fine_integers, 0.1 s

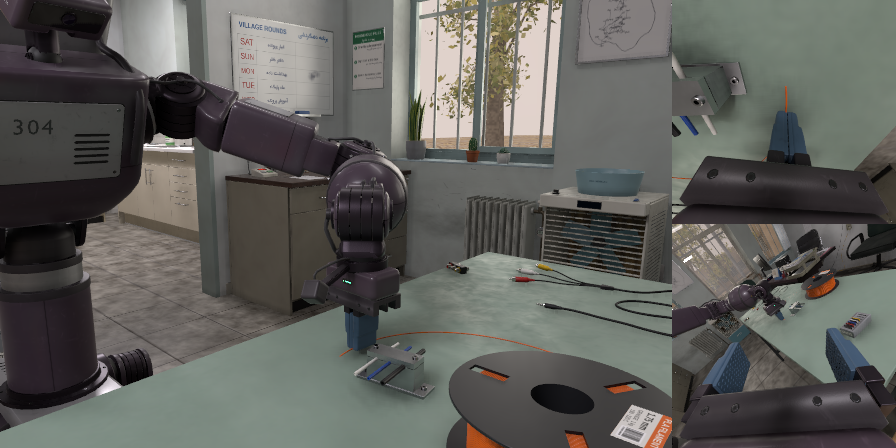R 482 -245 215, 58 81 -7, 76 -57 -33, 94. L 667 211 20, -1 1 -100, -100 8 1, 0. Camera 1100 -290 307, -68 71 -19, 72 69 0
48211,-24481,21517,-17541,-5606,-13783,9400,66696,21127,2037,-21264,23097,185,0

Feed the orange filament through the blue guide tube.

48204,-24501,21500,-17541,-5602,-13782,9400,68858,23715,3405,-21298,23126,209,0
